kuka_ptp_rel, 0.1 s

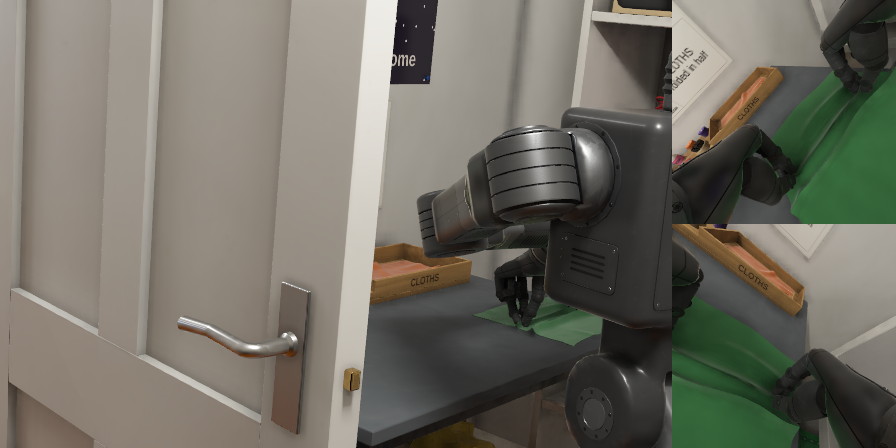R joints 25 39 -8 91 44 -70 -4, 532 -373 16, 2 0 -100, 98 19 2, 0, tips 15 37 125, 24 48 125, 8 49 125, -10 43 56, -22 42 51. L joints 69 -16 -90 64 29 -80 84, 484 -198 15, 2 0 -100, -100 2 -2, 0, tips 16 -34 124, 23 -45 124, 6 -44 124, -10 -43 56, -22 -42 51. Torso joints 300. Base. Camera -929 1049 537, 84 -50 -20, -50 -86 8

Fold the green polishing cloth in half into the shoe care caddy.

R: PTP_REL {A1 0.06, A2 0.04, A3 0.01, A4 0.12, A5 0.02, A6 -0.15, A7 0.08}
L: PTP_REL {A1 0.08, A2 -0.03, A3 0.09, A4 0.06, A5 0.04, A6 -0.12, A7 -0.04}
